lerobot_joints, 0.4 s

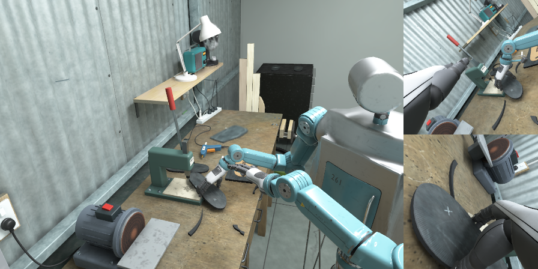R joints -12 23 34 112 37 -64 -38, 372 -512 43, 15 -32 -94, 98 19 9, 91, tips 16 -7 125, 21 101 126, 4 98 125. L joints 80 18 -74 104 79 -42 1, 405 -133 286, 6 -41 -91, -13 90 -42, 30, tips 56 -104 74, 27 -143 97, 4 -154 102. Torso joints 417. Camera 835 490 847, -37 -83 -42, -90 42 -5
{"right_j1.pos": -11.5, "right_j2.pos": 23.4, "right_j3.pos": 34.5, "right_j4.pos": 112.1, "right_j5.pos": 36.9, "right_j6.pos": -64.2, "right_j7.pos": -37.7, "right_grip.pos": 95, "right_thumb_x.pos": 15.5, "right_thumb_y.pos": -6.9, "right_thumb_z.pos": 124.6, "right_index_x.pos": 21.1, "right_index_y.pos": 101.1, "right_index_z.pos": 125.7, "right_middle_x.pos": 4.2, "right_middle_y.pos": 98.0, "right_middle_z.pos": 125.4, "left_j1.pos": 80.1, "left_j2.pos": 18.4, "left_j3.pos": -74.4, "left_j4.pos": 103.7, "left_j5.pos": 79.0, "left_j6.pos": -42.0, "left_j7.pos": 1.4, "left_grip.pos": 31, "left_thumb_x.pos": 56.1, "left_thumb_y.pos": -103.9, "left_thumb_z.pos": 74.3, "left_index_x.pos": 26.5, "left_index_y.pos": -143.3, "left_index_z.pos": 96.8, "left_middle_x.pos": 3.9, "left_middle_y.pos": -153.6, "left_middle_z.pos": 101.7, "t1.pos": 416.8}

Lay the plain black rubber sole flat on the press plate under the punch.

{"right_j1.pos": -7.4, "right_j2.pos": 26.8, "right_j3.pos": 34.1, "right_j4.pos": 111.5, "right_j5.pos": 36.3, "right_j6.pos": -73.4, "right_j7.pos": -31.3, "right_grip.pos": 80, "right_thumb_x.pos": 15.4, "right_thumb_y.pos": 24.3, "right_thumb_z.pos": 127.1, "right_index_x.pos": 20.5, "right_index_y.pos": 80.0, "right_index_z.pos": 129.1, "right_middle_x.pos": 4.2, "right_middle_y.pos": 84.5, "right_middle_z.pos": 124.4, "left_j1.pos": 80.1, "left_j2.pos": 18.4, "left_j3.pos": -74.4, "left_j4.pos": 103.8, "left_j5.pos": 78.9, "left_j6.pos": -42.0, "left_j7.pos": 1.5, "left_grip.pos": 31, "left_thumb_x.pos": 55.8, "left_thumb_y.pos": -104.1, "left_thumb_z.pos": 74.3, "left_index_x.pos": 26.7, "left_index_y.pos": -143.6, "left_index_z.pos": 97.1, "left_middle_x.pos": 3.9, "left_middle_y.pos": -153.6, "left_middle_z.pos": 101.7, "t1.pos": 417.0}
